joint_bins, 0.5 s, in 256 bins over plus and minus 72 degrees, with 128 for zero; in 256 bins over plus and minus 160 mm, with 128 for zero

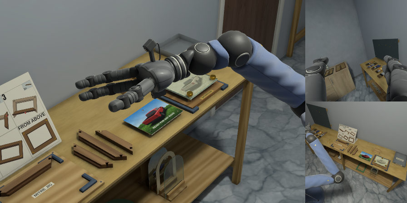R joints 78 34 -43 128 -42 5 -147, 568 160 641, 3 100 -7, 94 -5 -32, 152, tips 0 -92 177, 15 90 178, -15 90 178. Torso joints 650. Base. Camera -265 562 1253, 70 -45 -56, -54 -84 0

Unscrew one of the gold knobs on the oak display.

128 128 128 128 128 128 128 255 128 128 128 128 128 128 128 128 128 128 156 90 130
